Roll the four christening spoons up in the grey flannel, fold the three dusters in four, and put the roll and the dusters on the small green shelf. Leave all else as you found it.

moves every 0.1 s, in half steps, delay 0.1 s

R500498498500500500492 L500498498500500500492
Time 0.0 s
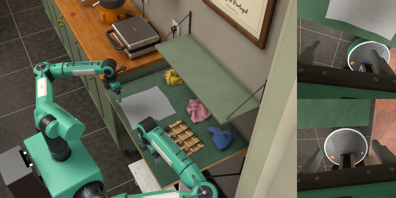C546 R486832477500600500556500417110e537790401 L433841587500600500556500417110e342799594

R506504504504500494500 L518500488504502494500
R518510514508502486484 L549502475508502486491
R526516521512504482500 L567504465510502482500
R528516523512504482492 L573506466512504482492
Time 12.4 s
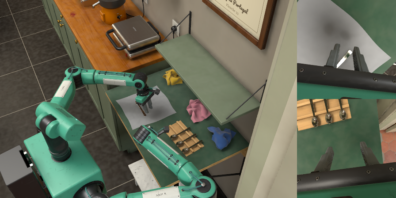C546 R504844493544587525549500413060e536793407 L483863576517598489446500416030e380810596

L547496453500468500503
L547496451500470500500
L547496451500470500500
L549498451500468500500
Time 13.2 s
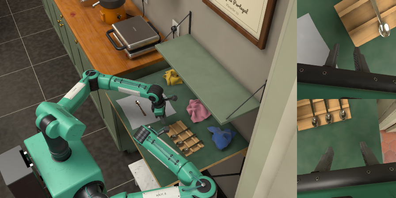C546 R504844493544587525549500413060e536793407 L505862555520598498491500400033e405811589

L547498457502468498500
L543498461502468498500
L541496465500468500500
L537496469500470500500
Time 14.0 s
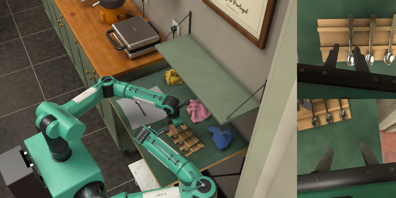C546 R504844493544587525549500413060e536793407 L523862541519598508539500408033e427812576

L516500496500472500500
L512512500500482500500
L508526502
L506534504
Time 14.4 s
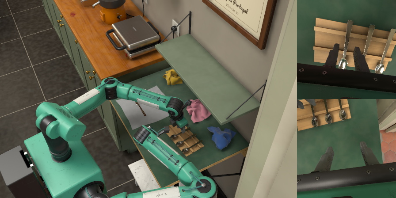C546 R504844493544587525549500413060e536793407 L527864540517598511554500416033e432812572

L504534502
L502524500
L500514500
L498508500
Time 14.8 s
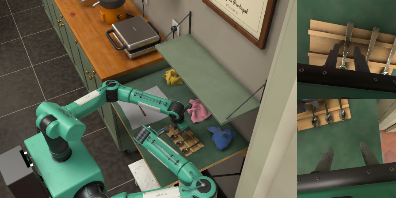C546 R504844493544587525549500413060e536793407 L528871541517598511554500416033e432815571

L496504500
hold
hold
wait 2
L498498500500500500487
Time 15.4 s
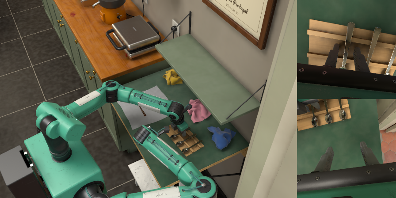C546 R504844493544587525549500413060e536793407 L528872541517598511554500416033e432816571

hold
hold
hold
L498498498500500500490
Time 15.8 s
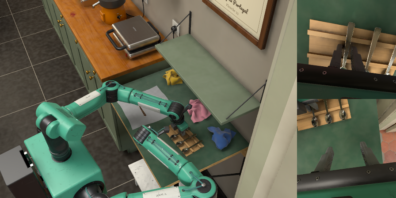C546 R504844493544587525549500413060e536793407 L528872541517598511554500416020e432816571

hold
L498498498500500500495
L498498500500500500495
L498498500502500500495
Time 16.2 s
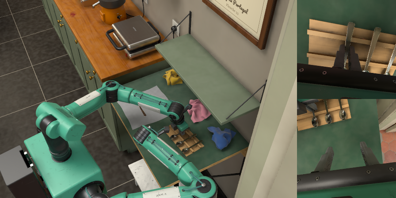C546 R504844493544587525549500413060e536793407 L528872541517598511554500416009e432816571

hold
hold
hold
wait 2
L498482498
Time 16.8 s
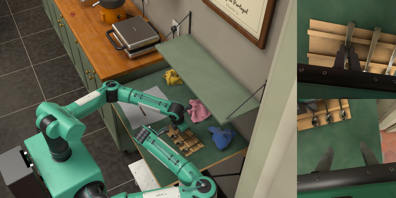C546 R504844493544587525549500413060e536793407 L528872541517598512554501416009e432816571

L498466498
L496460500
L496462498e498478504
L496470498
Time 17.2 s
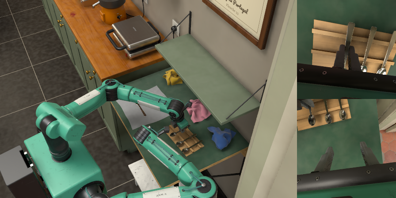C546 R504844493544587525549500413060e536793407 L527865541517598512554500416009e432814571

L494480498500502500500
R500500500498498502500 L492488500500514500500
R502500502498498504496 L488494504498526500500
R504500506498500506500 L482498510498530500500
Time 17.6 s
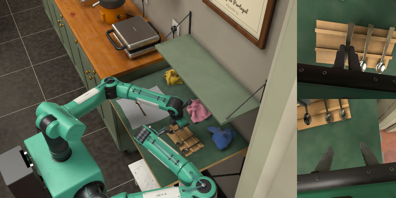C546 R504844493542587524550500413060e536793407 L526862541518598510548501412009e432811572

R506500512498500506496 L476498513500530500500
R508502514496498504500 L470498519500532498500
R512502516496498504500 L465498525500532500500
R514504520498500504500 L461500529500532500500
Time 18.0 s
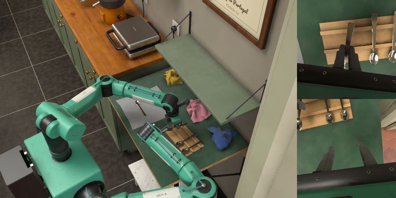C546 R506845496539589522550500414055e536793407 L521862544520598505525500403009e425812577

R516504522498500504496 L457500531500532500500
R517506524498498506500e498500510 L453500535500530500500e451498529
R519506526498498506500 L451498539500530500500e449492529
R521506526498500504500 L449498543500532500500
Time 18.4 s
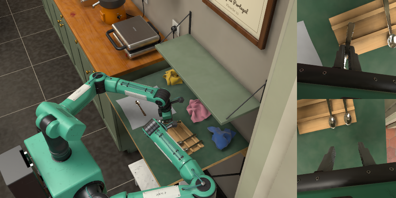C546 R510846501535591521551500414051e536794409 L512862552521598501502500400009e415812584

R521508528496500504496 L447498543500532500500
R521510530496498504500 L447498545500530500500
R523510531498498504500 L445498545500530502500
R525510529498500506500 L445498545500532502500
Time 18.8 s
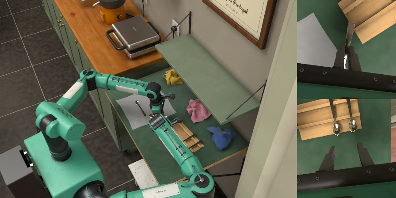C546 R515848508532593518552499414047e535795413 L500862562521598496478500402009e401811590

R523512529498500506496 L445500545500532500500
R523512531498498504500 L447500545500532500500
R525512531498498504500 L449500543500532500500
R525512529498500504500 L451498541500532500500e456494509
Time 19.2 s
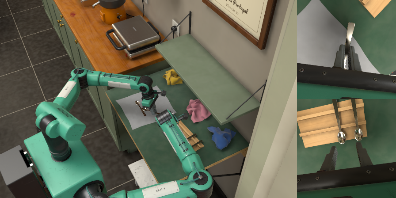C546 R521851515528595516552500415043e534797417 L488862572519598490454500411009e388811594

R523514527498500504497 L453500539500530500500e460494507
R523514525498498504500 L455498535500530500500e464496505
R524516523498498504500 L459500533500532500500e472500503
R522516520498500506500 L463498531500532500500e474496503
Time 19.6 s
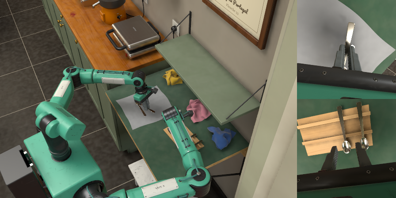C546 R527855521524596514553499415040e533799422 L478863581516598486435500424009e378810596

R520516520498500506496e491510524 L467500525500532500500
R518516516498498504500e494506520 L474500521502530500500e490502500
R516516512498498504500 L480502516502530500500e496510500
R516518510498500504500 L486502510500532500500e502508500
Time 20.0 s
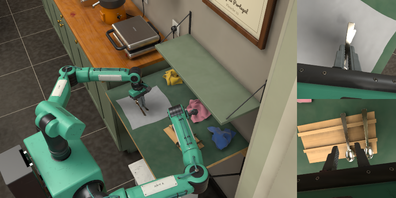C546 R531859526520597512554500416036e531801427 L472864587512598483418500442009e372809596

R514516508498500504500 L492498506500528500500
R510526504 L494508500500516500500
R508532502500500500497 L498518498502506500500
R508534502500500500497 L500524498
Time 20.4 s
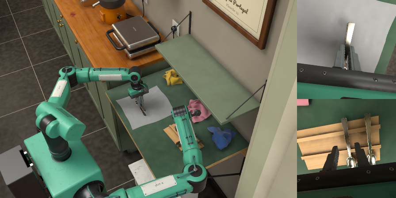C546 R534864528518598511554500416036e530804430 L470865588509598481410500456009e372810596

R506532500 L500526498500500500500
R502522498502500500500 L498520498
R500514498 L500510498
R500508496 L500504498
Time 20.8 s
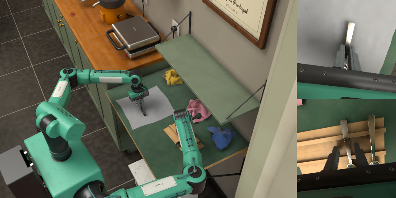C546 R535871529517598511554500416033e530808430 L470871589509598481410500457009e372812596

R500504498 L498502498
L498500498
R498498498
hold
hold
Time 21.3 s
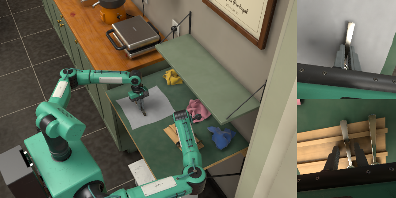C546 R535872529518598511554500416033e530809430 L470871589509598481410500457009e372813596

hold
hold
hold
L500496496
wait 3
R500496496500500500487 L500500498
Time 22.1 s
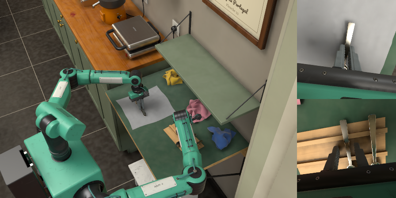C546 R535872529518598511554500416033e530809430 L470871588509598481410500457009e372813596

R500498494500500500477 L500500498500500500510
hold
L498498496
R500498498500500500495 L498498498500500500513
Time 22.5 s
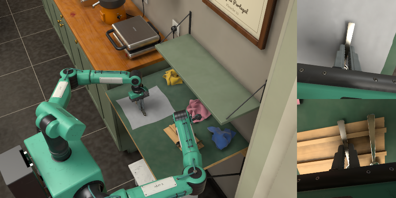C546 R535872528518598511554500416010e530809430 L470871588509598481410500457009e372813596

R500498498500500500495
hold
hold
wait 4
R498482498 L500482496500500500503
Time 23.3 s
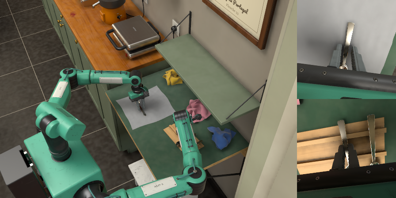C546 R535872528518598511554500416009e530809430 L470872588509598481410500457022e372813596

R498464496e502478500 L500468496500500500505
R498456496 L498462498
R496462496 L498464498502500500503e502482502
R494472496 L500470498
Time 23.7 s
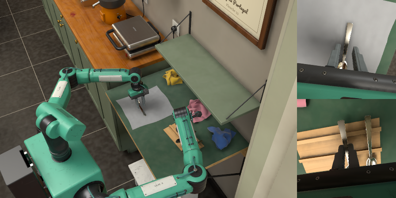C546 R535865528518598511554500416009e530805429 L470866588509598481410500457030e372812596

R496482496500498500500 L500474498500500500500
R492490500500486500500 L492476500498500500500
R486496506500474500500 L480478504496500498500
R478498514500470500500 L464480509496500498500
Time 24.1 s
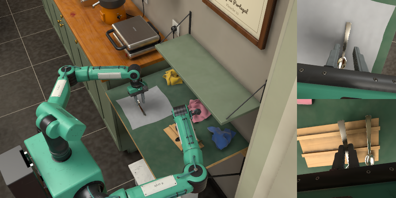C546 R534862528517598512560500420009e531803429 L469860589509598480410500457030e371809597

R470498519500470500500 L450480515496500498503
R463498527500468500500 L438480519496500498500
R459498533502468500500 L428482520496500498500
R453498539502468500500e483500538 L419484522496500498500
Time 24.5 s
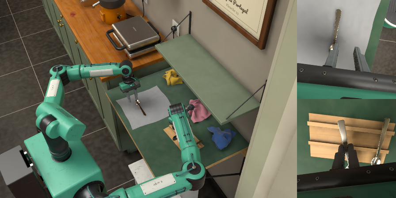C546 R527862534513598516577500436009e529804432 L457856593511597478410500457033e360807597

R447500545500468500500e477498548 L413482526494500498500
R443498551500468500500 L413482528
R443498553500468500500 L415486526496500500500
R443500553502470500500 L421488522496500498500
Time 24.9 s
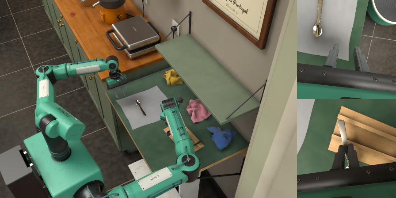C546 R515862545509598519590500457009e525804442 L438853599513596474410500457033e342804594

R441500553502470500500 L427488522496500498500
R443498553500468500500 L438490519494502498500
R445498555500468500500e455498561 L452492515
R447500555502470500500 L468494509496500500500
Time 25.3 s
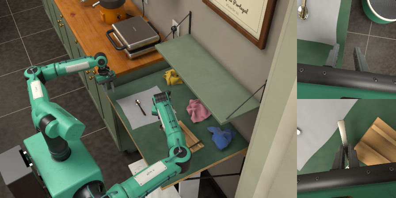C546 R503862557504598520598500480009e517806453 L423851604514594471410500457033e329802589

R449498553502470500500 L482496504
R451500551500468500500 L492496498
R451498553500468500500 L498496496500500500500
R449498557502470500500
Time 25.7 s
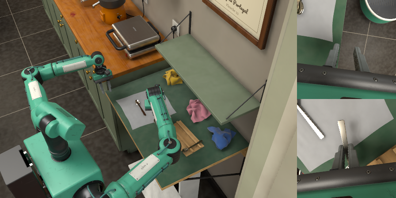C546 R492863570499598520600500504009e507806465 L420851605514594469410500457033e325801588

R447500559502470500500 L500498498
R449502559502470500500e411498564
R463500543502478500500e425492550
R486496516
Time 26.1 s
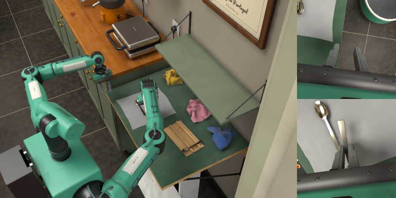C546 R481863583494598520596501526009e490807478 L420851605514594469410500457033e325801588

hold
R502498494500500500500
hold
R496498498
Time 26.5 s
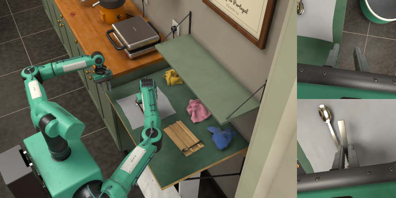C546 R480863584494598520596500528009e487806480 L420851605514594469410500457033e325801588

hold
hold
hold
R500496494
hold
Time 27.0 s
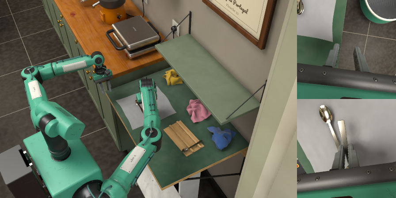C546 R480863585494598520596500528009e486806480 L420851605514594469410500457033e325801588

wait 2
R498498496
hold
R500498494 L500498494 B500501500
R500498492 L500498492 B500502500
R500498492 L500498494 B501503499
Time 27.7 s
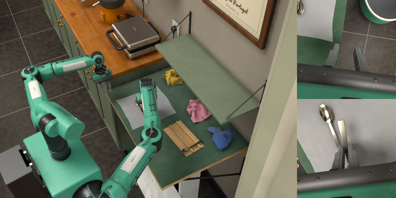C546 R480863584494598520596500528009e487806480 L420851605514594469410500457033e325801588

R500498492 L500496492 B501504499
R502498490 L500496490 B501504499
R502496488500498500500 L500498490 B501504499
R502496488 L502498488 B501505499
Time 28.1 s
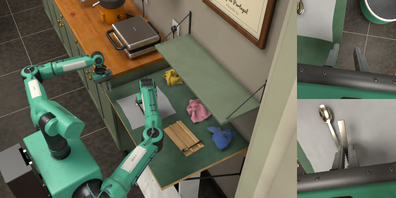C546 R480863584494598520596500528009e488806480 L420851605514594469410500457033e325801590

R502498488 L502498486500498500500 B501506499
R500498488 L500498486 B501507499
R502498486 L500496484 B501507499
R502496484 L502496484 B501507499
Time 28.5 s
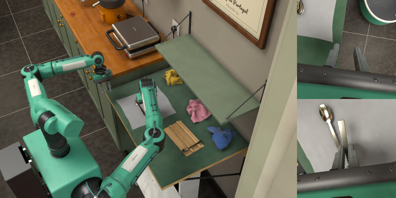C546 R480863584494598520596500528009e490806480 L420851605515594469410500457033e324801592

R502496482 L502496482 B502508498
R504498482 L502498482 B502509498
R504500482500498500500 L502500482 B502510498
R502498480 L502498480 B502510498
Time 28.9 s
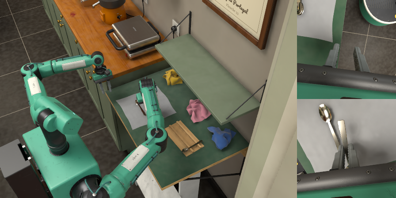C546 R480863584494598520596500528009e493807480 L420851605514594469410500457033e323801595

R502496480 L502496478500498498500 B502510498
R504496480 L505496476 B502511498
R506496478 L503496476 B502512498
R502498478500498500500 L502498478 B502512498
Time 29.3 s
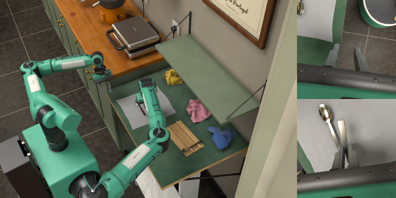C546 R480863584494598520596500528009e495807481 L420851605515594469410500457033e321800600

R505498476 L505498476 B503512498
R505498476 L505498474500498500500 B503513497
R507498476 L505498472 B502514497
R505498476500498500500e516494484 L503498472 B502514497
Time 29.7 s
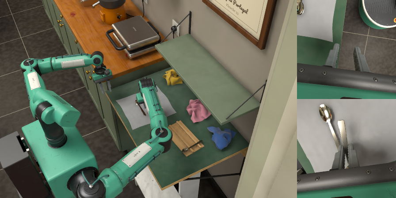C546 R480863584494598520596500528009e498808481 L420851605515594469410500457033e320801605

R505496476 L503498474 B503513498
R507496474 L505496472500498502500 B503514498
R507498472 L507498470 B503515497
R505498472500498500500 L505498470 B503516497
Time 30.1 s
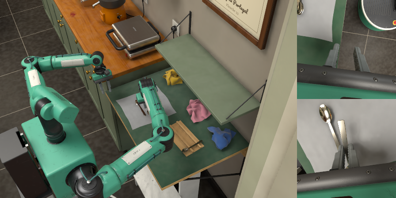C546 R480863584494598520596500528009e500807482 L420851605515594469410500457033e319801612

R507498474 L505498472 B503516497
R507498472 L505498470500498498500 B503516497
R507498472500498502500 L505498470 B503515497
R507496470 L505496466 B503516497
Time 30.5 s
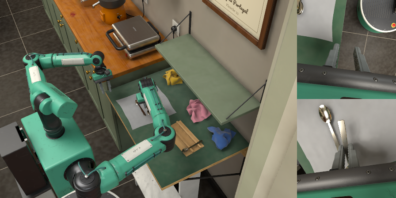C546 R480863584494598520596500528009e502807482 L420851605515594469410500457033e319802619

R507498470 L505498468 B503516497
R505498472 L505498470500498500500 B503517497
R507498472500498500500 L505498468e512494506 B503517497
R507498470 L505498466e512496504 B503517496
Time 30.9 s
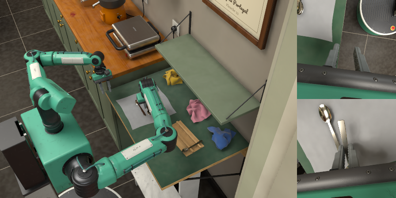C546 R480863584494598520596500528009e503808482 L420851605515594469410500457033e319802627

R507498468500498500500 L507496466500498500500 B504517496
R507498470 L505498466 B504517497
R507498472 L505498470 B503517497
R505498470500498500500 L505498468 B503517497
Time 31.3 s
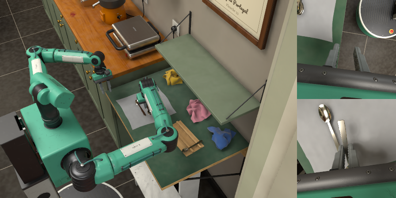C546 R480863584494598520596500528009e504808483 L420851605515594469410500457033e320802636

R505498468 L505498466500498500500 B503517497
R507498470e510496480 L505498468 B503517497
R509498470e510494480 L507498468 B503517496
R507498472500498500500 L505498468 B504517496
